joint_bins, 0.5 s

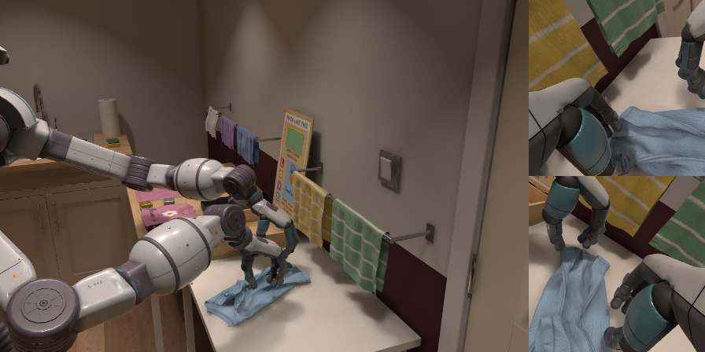R joints 75 38 -56 93 46 -64 32, 823 -134 879, -2 7 -100, 96 27 0, 31, tips 22 33 153, 30 83 154, 6 85 154. L joints 80 25 -58 79 43 -62 29, 890 33 878, 1 -7 -100, -95 31 -3, 38, tips 22 -28 153, 29 -86 155, 6 -86 154. Torso joints 476. Base. Camera 693 -1215 1543, 12 94 -31, 99 -13 -1

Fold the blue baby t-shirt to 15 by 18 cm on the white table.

146 105 128 70 198 144 18 75 127 126 129 128 130 129 128 129 129 119 129 133 147 90 104 196 75 127 127 128 128 128 128 128 128 128 128 128 128 128
